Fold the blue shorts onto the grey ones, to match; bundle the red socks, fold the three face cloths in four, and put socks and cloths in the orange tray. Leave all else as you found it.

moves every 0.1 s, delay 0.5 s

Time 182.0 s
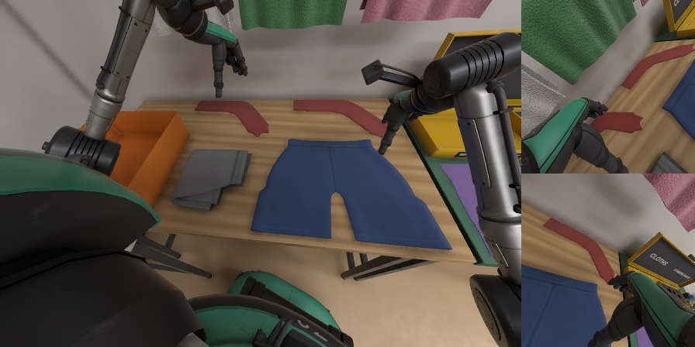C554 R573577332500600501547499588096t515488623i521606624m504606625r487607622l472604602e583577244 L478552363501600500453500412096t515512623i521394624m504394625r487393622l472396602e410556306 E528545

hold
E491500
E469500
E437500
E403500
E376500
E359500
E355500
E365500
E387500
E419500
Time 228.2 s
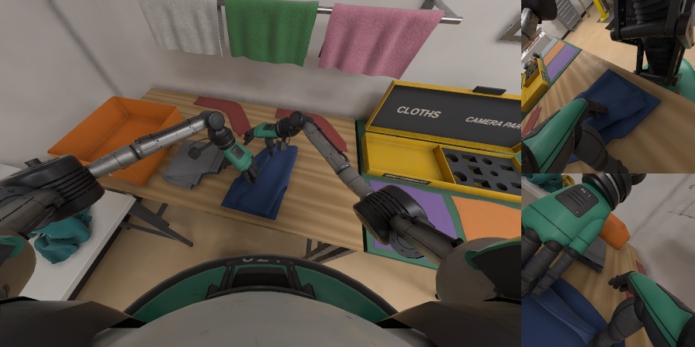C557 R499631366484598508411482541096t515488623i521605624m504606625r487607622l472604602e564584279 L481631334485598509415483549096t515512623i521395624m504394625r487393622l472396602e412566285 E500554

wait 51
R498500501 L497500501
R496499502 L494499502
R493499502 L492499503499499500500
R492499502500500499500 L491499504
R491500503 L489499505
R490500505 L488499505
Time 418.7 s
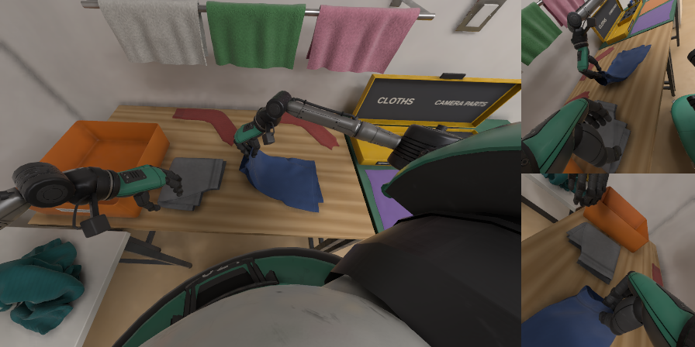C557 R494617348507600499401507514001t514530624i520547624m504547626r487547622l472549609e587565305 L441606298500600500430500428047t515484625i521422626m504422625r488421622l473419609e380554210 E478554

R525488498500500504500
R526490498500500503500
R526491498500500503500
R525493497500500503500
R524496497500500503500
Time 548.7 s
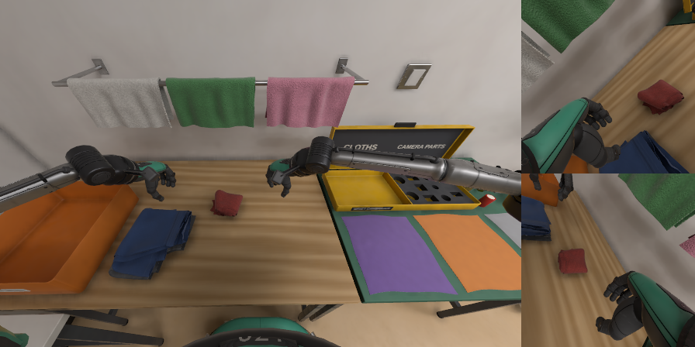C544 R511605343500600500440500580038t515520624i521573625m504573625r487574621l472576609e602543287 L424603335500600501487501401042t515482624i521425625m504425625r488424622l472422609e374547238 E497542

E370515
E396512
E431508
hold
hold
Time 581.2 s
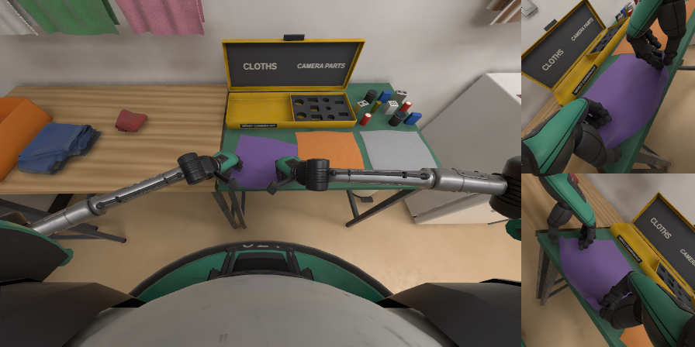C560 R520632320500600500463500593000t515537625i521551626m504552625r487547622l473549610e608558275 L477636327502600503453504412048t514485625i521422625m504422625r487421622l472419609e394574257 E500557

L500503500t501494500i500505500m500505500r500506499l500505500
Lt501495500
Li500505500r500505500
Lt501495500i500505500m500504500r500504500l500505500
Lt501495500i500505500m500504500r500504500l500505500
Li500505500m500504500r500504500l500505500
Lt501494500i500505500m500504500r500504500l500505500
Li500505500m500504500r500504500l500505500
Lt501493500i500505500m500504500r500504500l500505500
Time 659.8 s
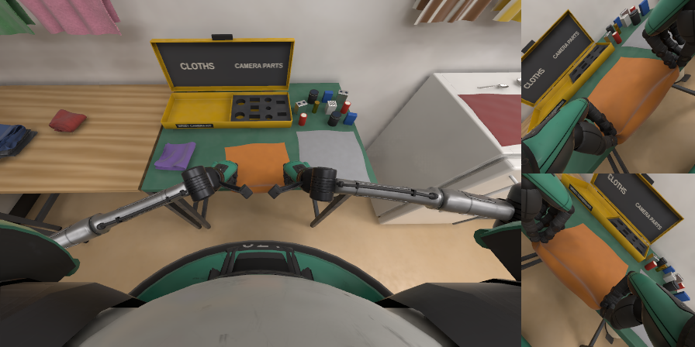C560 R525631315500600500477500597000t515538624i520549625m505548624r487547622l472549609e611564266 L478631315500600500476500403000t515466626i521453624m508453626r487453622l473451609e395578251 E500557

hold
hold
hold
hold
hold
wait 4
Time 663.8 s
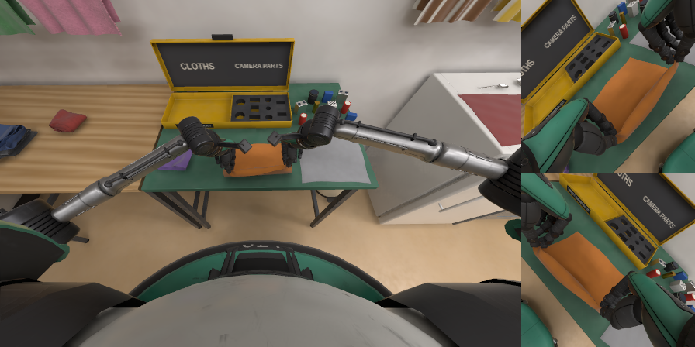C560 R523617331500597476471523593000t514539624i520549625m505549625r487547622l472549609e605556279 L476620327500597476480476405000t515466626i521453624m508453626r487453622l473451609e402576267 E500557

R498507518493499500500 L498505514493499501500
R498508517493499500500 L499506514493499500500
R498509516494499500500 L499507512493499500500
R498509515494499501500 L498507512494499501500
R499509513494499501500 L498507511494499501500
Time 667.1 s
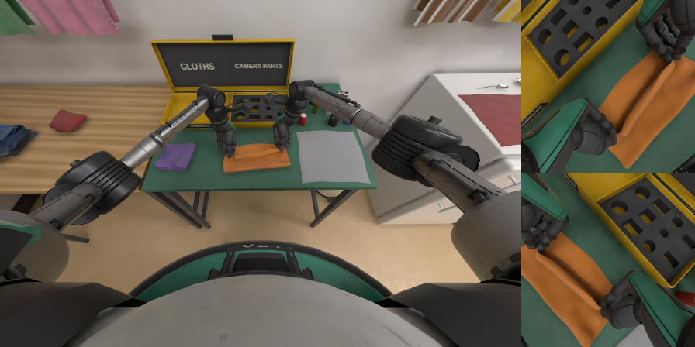C560 R520632357500579439465558574000t514539624i520550625m505549625r487547622l472549609e568560297 L474632348500579439487439422000t514465626i521453625m502454625r487453622l473451609e426573287 E500557

R499501500509499501500t501484501i500517499m500516501r501509499l501514499 L500501499510501499500t501514500i499481500m502484500r500487500l501491500
R499501501509499501500t500490502i500510500m500509501r501507500 L501501499510501499500t500510501i499489500m501491500r500494500l501493499
R500501501510500501500i500503500m500504501 L500501500510501499500t500503500i500497500
R499501501511500500500 L500501501510500500500
R500502501511500500500t500501500 L499502501510500500500t500499500
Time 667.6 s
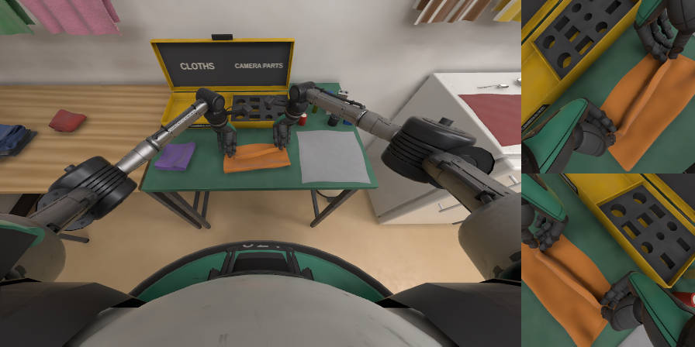C560 R520633358500585447465550579008t515536623i521559625m504559624r487561622l471564610e574560295 L474633349499585447485447416008t515465623i522442625m503441625r487438622l471437610e422575284 E500557

R500502502511500500500i500499500 L500501502511500500500i500501500
R500501502511500500500 L500501503511500500500
R499500503510500500500m500502500 L500500504510500500500
R499501503509500500500 L499501504509500500500
R499500503509500500500 L500500505509500500500
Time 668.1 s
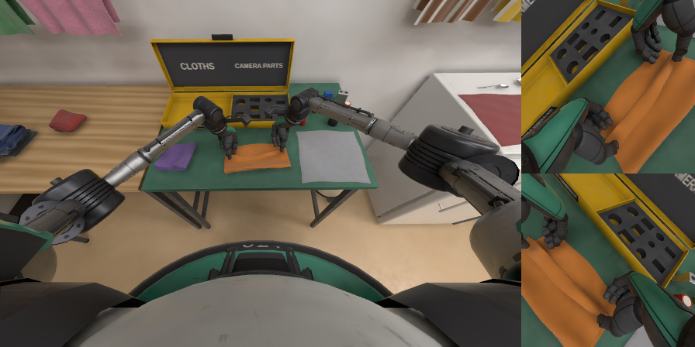C560 R520634359500593464464534587027t515526625i521568625m504567625r488568622l472570609e582562292 L474634350500593464484464408027t515474624i521432625m504432625r487432622l472430609e416577278 E500557

R500499502508500500500 L499500505508500500500e494499496
R500499503507500500500 L499499504507500500500
R500500503506500500500m500499500 L499499505507500500500
R500500503506500500500 L500500504506500500500
R500499503506500500500 L499499505506500500500
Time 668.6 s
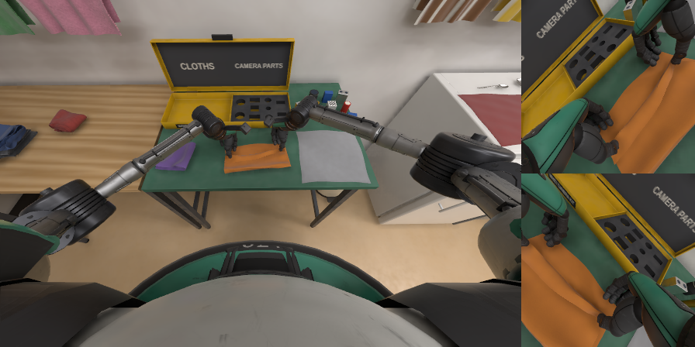C560 R519635362500598482464517592026t515526625i521567625m504568625r488568622l472570609e586563289 L474635353500598481484482403026t515474624i521433625m504432625r487432622l472430609e412579274 E500557

R500499503506500500500 L499499505506500500500
R500499503506500500500e503499499 L499499505505500500500
R500500503505500500500 L498499504505500500500
R500499504505500500500 L498500504505500500500
R500500503505500500500 L499500504505500500500
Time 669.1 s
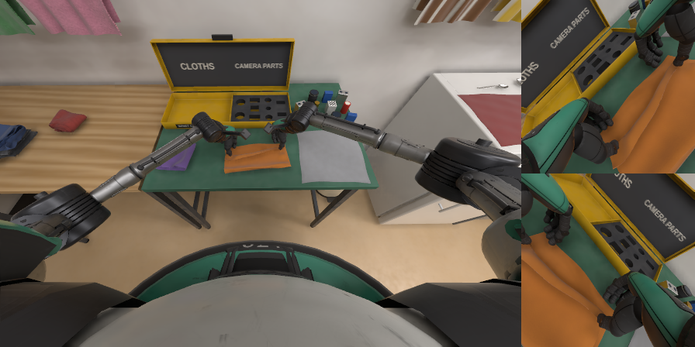C560 R519634364500600493464506593026t515526625i521567625m504567625r488568622l472570609e588564287 L473634356500600493484494402026t515474624i521433625m504432625r487432622l472430609e411579272 E500557

R500499503505500501500 L500499505505500500500
R500499503505500501500 L500499505505500500500
R500499503505500500500 L499499505505500500500
R500499503504500500500 L499499505505500500500
R500499503504500500500 L498499504504500500500
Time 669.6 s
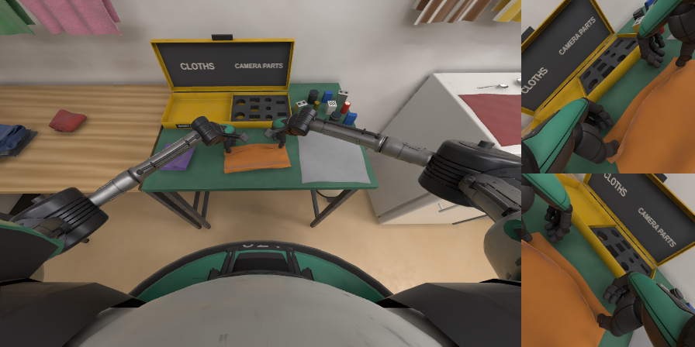C560 R519634366500600503464497593026t515526625i521567625m504567625r488568622l472570609e589564286 L473634359500600503484503401026t515474624i521433625m504432625r487432622l472430609e410580270 E500557

R500499503504500500500 L499499505504500500500
R500500502503500500500
hold
hold
hold
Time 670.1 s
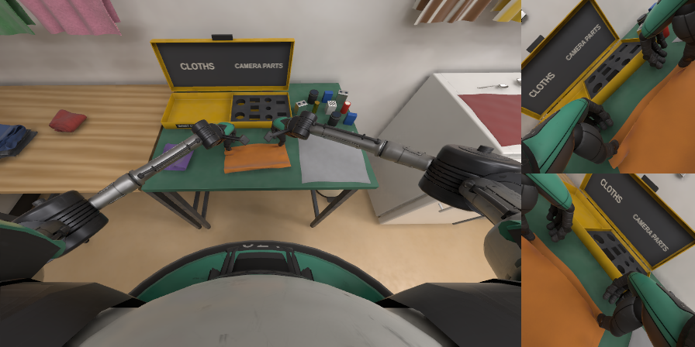C560 R519634368499599511464489593026t515526625i521567625m504567625r488568622l472570609e590566285 L472634362500599511484511402026t515474624i521433625m504432625r487432622l472430609e410580269 E500557

R500499498501500500500 L499499498501500500500
R501499496502500501500 L498499497502500500500
R501499494502501501500 L498499496503500499500
R500499495502500501500 L498499495503500499500
hold
R500500499
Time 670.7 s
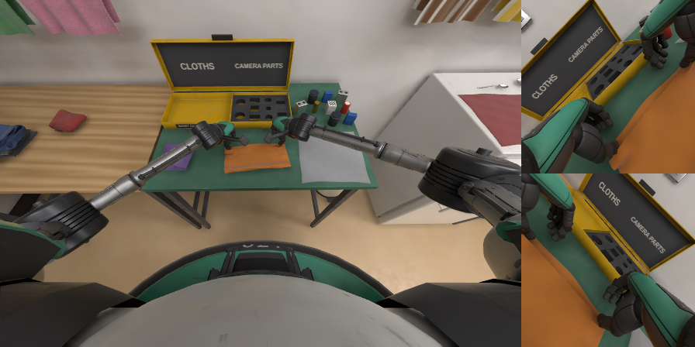C560 R519634369499599514464487592026t515526625i521567625m504567625r488568622l472570609e590566284 L472634362500599514484513402026t515474624i521433625m504432625r487432622l472430609e410581269 E500557

hold
hold
hold
hold
R500501499 L501502499
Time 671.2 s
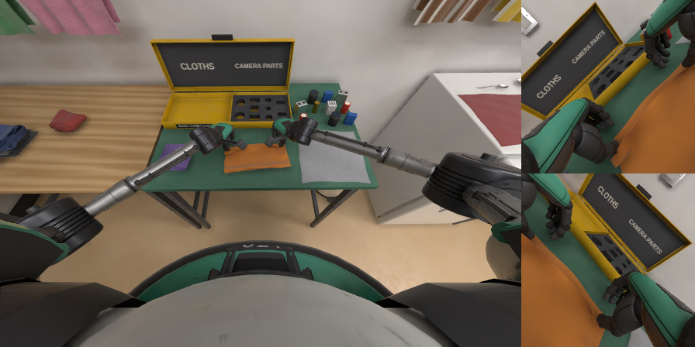C560 R519633367498599517464483592026t515526625i521567625m504567625r488568622l472570609e592567283 L471633361501598518484517403026t515474624i521433625m504432625r487432622l472430609e408581267 E500557

R500504499 L501504499
R500505500 L500505499
R499505500 L500504500
R500500500 L500499500
hold
hold
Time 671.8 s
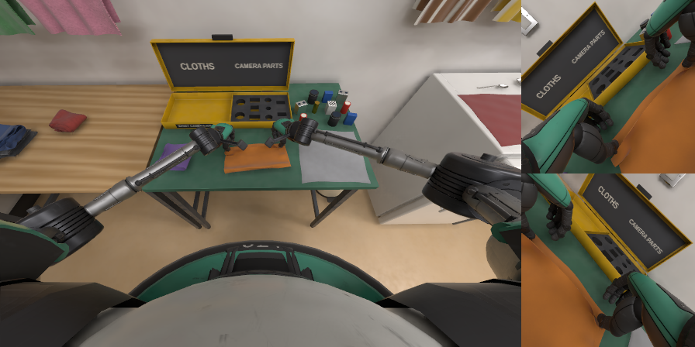C560 R519634366498599517464484592026t515526625i521567625m504567625r488568622l472570609e592568282 L471634361501598517484517403026t515474624i521433625m504432625r487432622l472430609e408581266 E500557

hold
hold
hold
hold
R499500500t500499500
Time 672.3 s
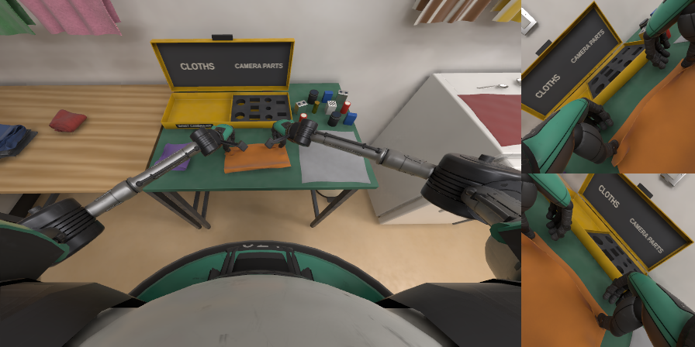C560 R519635367498599517464484592025t515527624i521567625m504567625r488568622l472570609e592568282 L471635361501598517484517403026t515473624i521433625m504432625r487432622l472430609e408582266 E500557

L500501500
hold
Rt501499500 L500501500499500500500
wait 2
L500500500
hold
R500501500
R500501501t501500500 L500501501
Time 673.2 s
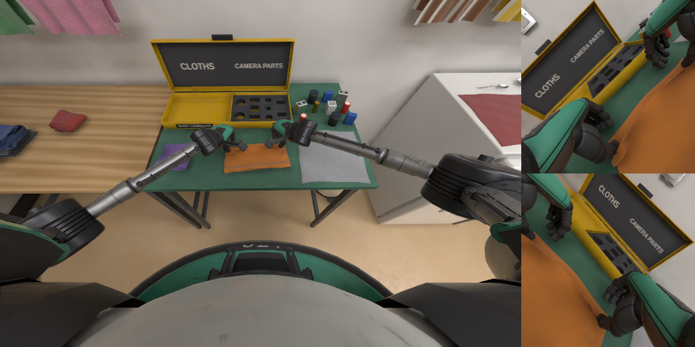C560 R519635367498599517464484592026t515526624i521567625m504567625r488568622l472570609e591568283 L471635361501599517484517403026t515473624i521433625m504432625r487432622l472430609e409582267 E500557

R500500502 L499501502
R501500503 L499502503
R501500503 L499502505
R501501504 L499501505t500499500
R500501504 L498501505t500497500
R501500504 L498501505
R501500504t499502500 L498501505t499496500
R501501504 L499501504
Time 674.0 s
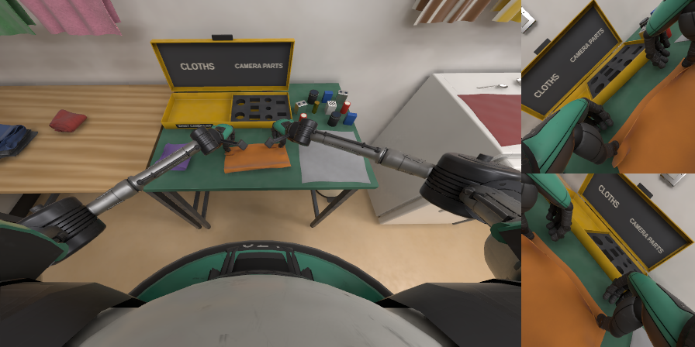C560 R519635368498599517464484592026t516526624i521567625m504567625r488568622l472570609e591568283 L471635362501599516484516403029t515476625i521433625m504432625r487432622l472430609e409581268 E500557

R500500503t499502500 L499500504
Lt499496499
hold
Rt499501499
Lt499500500
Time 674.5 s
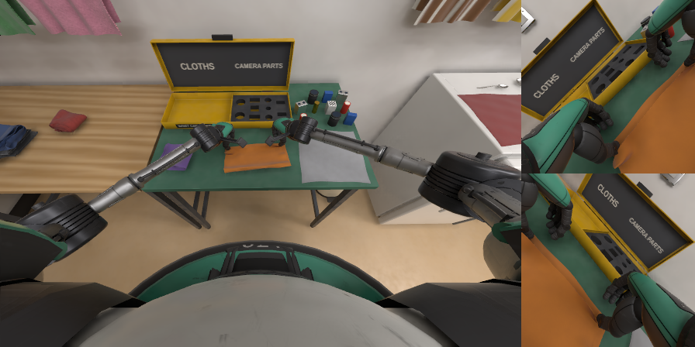C560 R520635369498599517464484592027t516525625i521567625m504567625r488568622l472570609e590568284 L471635364501599516484516403027t516475625i521433625m504432625r487432622l472430609e410581268 E500557

Rt499498499i500503500m500503500r500503500l500502500 Lt500502500
R500499500t500491500i500508500m500509500r500508500l500508500
R500497500t500490501i500510500m500510500r500509500l500509500 L500498500t500502500
R500496500t500492501i500507500 L500497500
R500495500 L500496500
R500495500 L500496499
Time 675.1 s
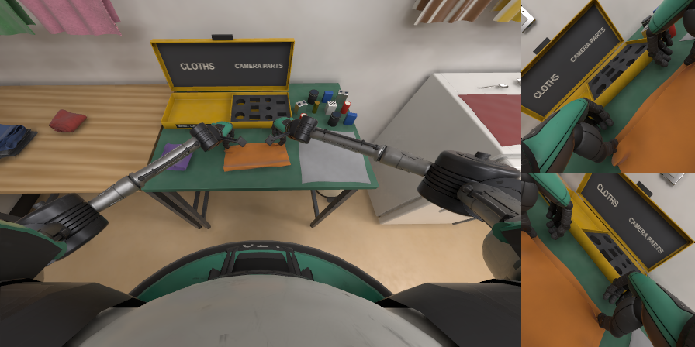C560 R520635370498599517464484592026t515527624i521568625m504567625r488568622l472570609e590567284 L470635364501599517484516403024t515472624i521433625m504432625r487432622l472430609e410581268 E500557

R500495500 L500496499
R500495500 L500497500
R500495500 L500496500
R500495500 L500495500
R500495500 L500495500
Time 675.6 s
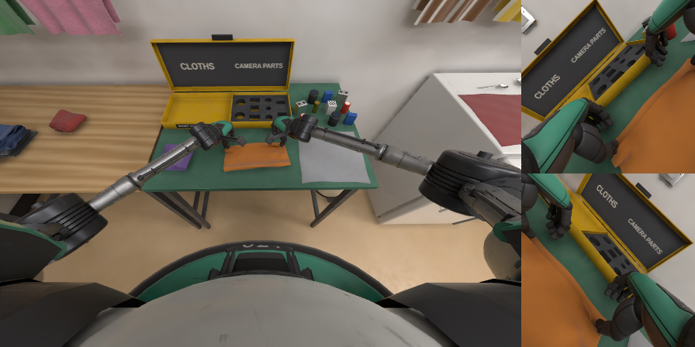C560 R520633370498599517464484592045t515517625i521577625m504577625r488577622l472579609e591567284 L470634364501599517484517403026t515473624i521433625m504432625r487432622l472430609e409581268 E500557

R500495500 L500495500
R500495500 L500495500
R500495500 L500495500
R500495500 L500494500
R500495500 L500494500
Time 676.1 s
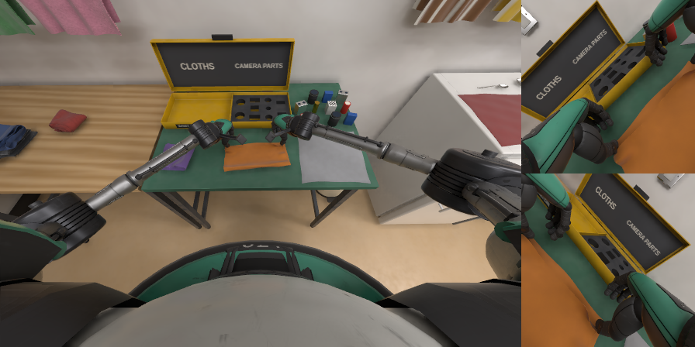C560 R520631370498599517464484592045t515517625i521577625m504577625r488577622l472579609e592566284 L470632364501599517484516403026t515473624i521433625m504432625r487432622l472430609e409580269 E500557

R500496499 L500494500
R500497499 L500493500
R500497499500499500500 L499492499
R501496498500496500500 L496492498500501500500
R501496497499493500500 L494492497499502500500
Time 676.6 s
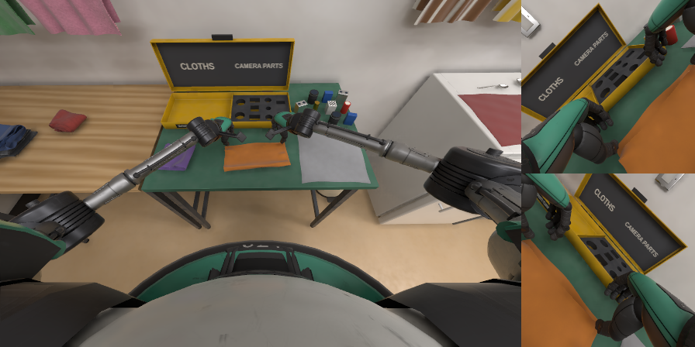C560 R520628370498599517464484592045t515517625i521577625m504577625r488577622l472579609e592565284 L470629364501599517484516403026t515473624i521433625m504432625r487432622l472430609e408580269 E500557

R501496496499490501500 L493491496498502500500
R501496495499488501500 L491490496498502500500
R502497494498486500500 L489490495498502500500
R502496494498484500500 L487490494498502500500
R502497493498483500500 L486491494497502500500
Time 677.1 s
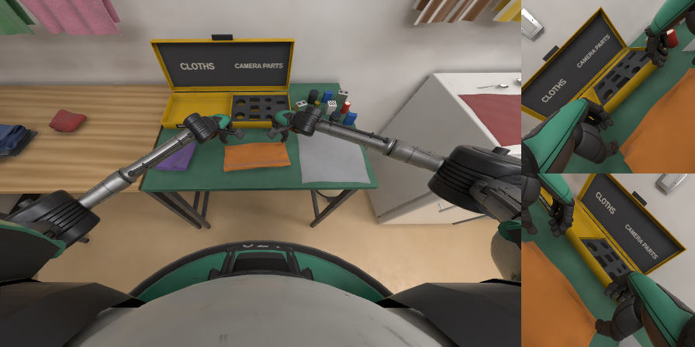C560 R520626369497599516459484590045t515517625i521577625m504577625r488577622l472579609e594563284 L469625364501599516483516403026t515473624i521433625m504432625r487432622l472430609e406578269 E500557

R502497492498482500500 L486491493497503500500
R502498493497483500500e503484506 L485490493497502500500
R502498494498483500500 L485490493497502500500
R501498494498484500500 L485492493
R501498493498485500500 L486492493498501500500
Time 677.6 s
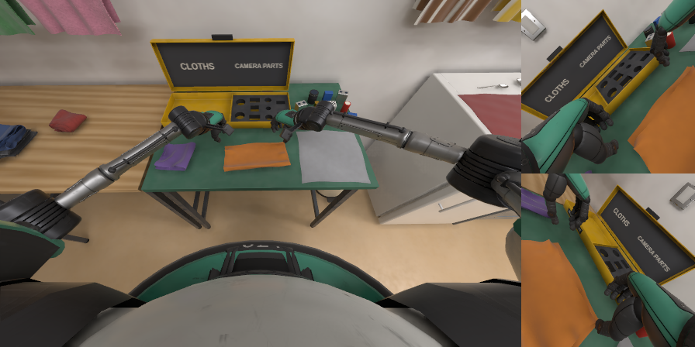C560 R520625365493599512437486576045t515517625i521577625m504577625r488577622l472579609e598557285 L463620361501599512479512403026t515473624i521433625m504432625r487432622l472430609e400574267 E500557

R500499493499486500500 L486493493
R501499495499488499500 L487493494498501500500
R501500495499489499500 L488495494
R501500496499489499500 L488494494498500501500
R501502495499490499500 L487494494
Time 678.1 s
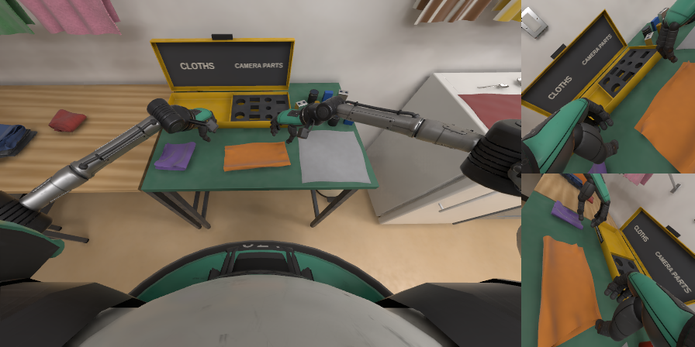C560 R521624362491599507417489555045t515517625i521577625m504577625r488577622l472579609e599553286 L455615357501600508476508403026t515473624i521433625m504432625r487432622l472430609e393569264 E500557

R500502496500490499500 L487494494
R500502496500490499500 L487495494499500500500
R501501496500491499500 L488495494
R501502496499492499500 L488496494498500500500
R500503496499492499500 L488496494
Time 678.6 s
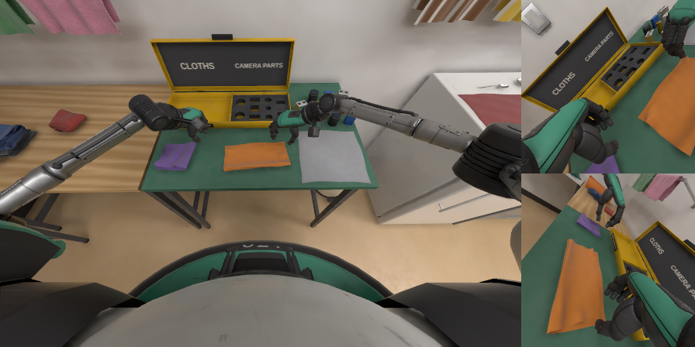C560 R522624359492600503407491537045t515517625i521577625m504577625r488577622l472579609e597555287 L449612353501600505475505403026t515473624i521433625m504432625r487432622l472430609e388564261 E500557

R500503496500492500500 L488496494
R501503497500492500500 L489496494499500500500
R501503497500492499500e495498504 L489496494
R500503497500493499500 L489497494
R500503497500494499500 L489497495499500501500
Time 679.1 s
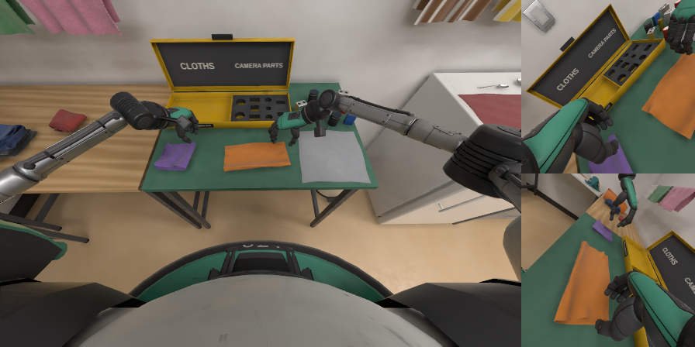C560 R522625357493600502402493521045t515517625i521577625m504577625r488577622l472579609e595556288 L442610350500600503475503403026t515473624i521433625m504432625r487432622l472430609e384560257 E500557

R501504497500494499500 L489497495
R501503498500494499500 L490497495499500500500
R500503497500495499500 L490498495
R500503498500495499500 L491498495
R500503498500495500500 L491498495
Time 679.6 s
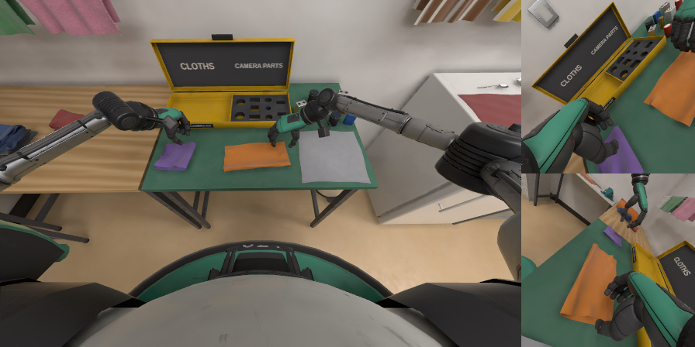C560 R522627355494600501400494507045t515517625i521577625m504577625r488577622l472579609e592557289 L436609347500600502475502403026t515473624i521433625m504432625r487432622l472430609e380555253 E500557

R500503498500496500500 L492498496
R501503498500496499500 L493499497499500500500
L496499498
hold
hold
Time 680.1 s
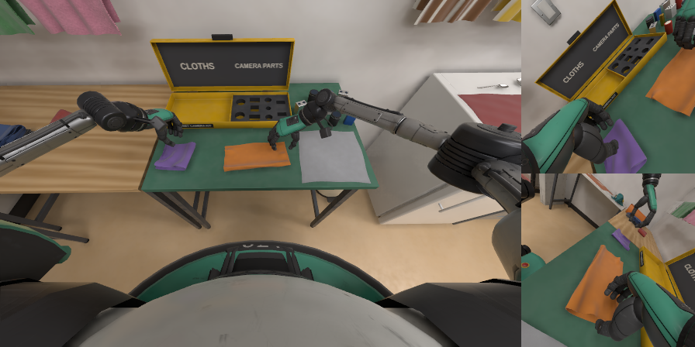C560 R522629354495600501400495497045t515517625i521577625m504577625r488577622l472579609e590558290 L431607345500600501475501403026t515473624i521433625m504432625r487432622l472430609e378550250 E500557

hold
R499503499
R499507499
R499509499499500500500
R499508500
R499505500
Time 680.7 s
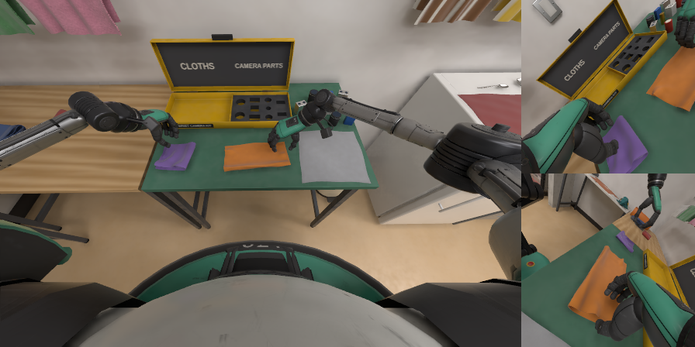C560 R523630354496600500400496494045t515517625i521577625m504577625r488577622l472579609e589558290 L429607344500600500475500403026t515473624i521433625m504432625r487432622l472430609e377548249 E500557

hold
hold
hold
hold
R500501500
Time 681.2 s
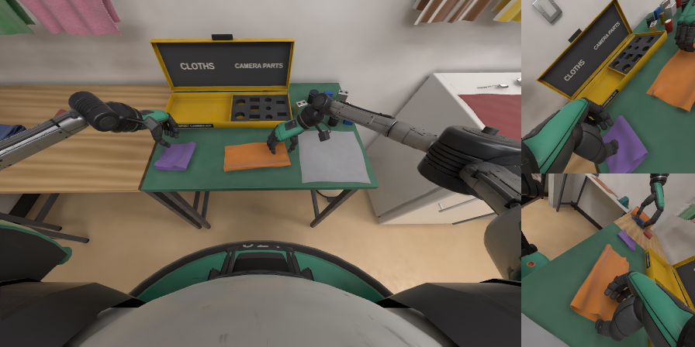C560 R522634353496600499400496494045t515517625i521577625m504577625r488577622l472579609e587560290 L429607344500600500475500403026t515473624i521433625m504432625r487432622l472430609e377548249 E500557

R501503500500500501500
R500504499
R500504499
R500504500
R501504500
R500500500
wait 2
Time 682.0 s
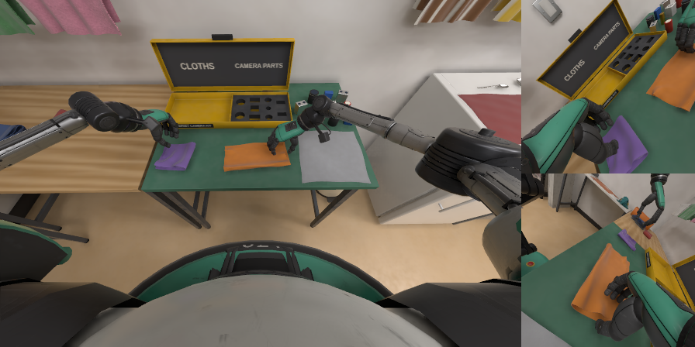C560 R522635353495600499400495494045t515517625i521577625m504577625r488577622l472579609e587561290 L429607344500600500475500403026t515473624i521433625m504432625r487432622l472430609e377548249 E500557

hold
hold
hold
hold
R501501500
